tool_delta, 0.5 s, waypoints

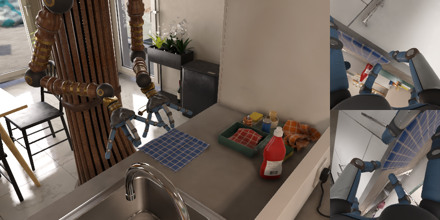R -149 753 1068, 52 71 -48, 30 -68 -67, 36, tips 0 -28 179, 143 0 160, 0 27 179, -146 0 158. L 4 768 1224, 47 67 -57, -33 73 59, 36, tips 0 28 179, 144 0 160, 0 -28 179, -146 0 157. Base. Camera 1686, -1 48 88, 100 3 0

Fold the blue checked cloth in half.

R499501532494502500501t500500500i504500497m500500500r499500499 L495492521501500500501t500501499i504500496m500500500r501500501 B499500500
